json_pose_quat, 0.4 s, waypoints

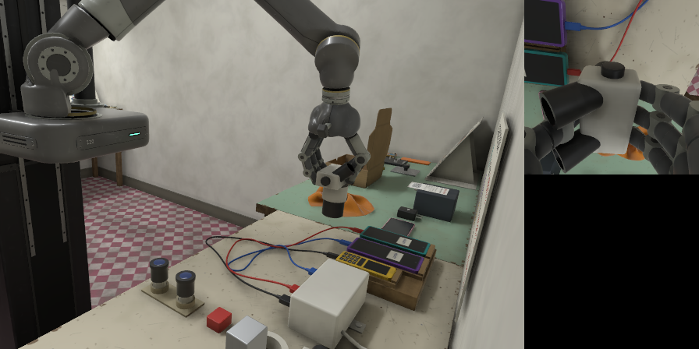R 606 276 931, 4 21 -98, -99 11 -2, 50, tips 0 -43 175, 30 31 178, 0 31 178, -30 29 178. Camera 751 -535 1146, -36 89 -28, 92 39 7
{"arm": {"position": [0.606, 0.276, 0.931], "rotation": [0.086, -0.664, 0.740, 0.066], "gripper": 0.050, "thumb": [0.000, -0.043, 0.175], "index": [0.030, 0.031, 0.178], "middle": [0.000, 0.031, 0.178], "ring": [-0.030, 0.029, 0.178]}}

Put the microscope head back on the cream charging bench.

{"arm": {"position": [0.639, 0.241, 0.924], "rotation": [0.088, -0.664, 0.740, 0.062], "gripper": 0.035, "thumb": [0.000, -0.016, 0.169], "index": [0.030, 0.016, 0.174], "middle": [0.000, 0.016, 0.174], "ring": [-0.030, 0.015, 0.174]}}
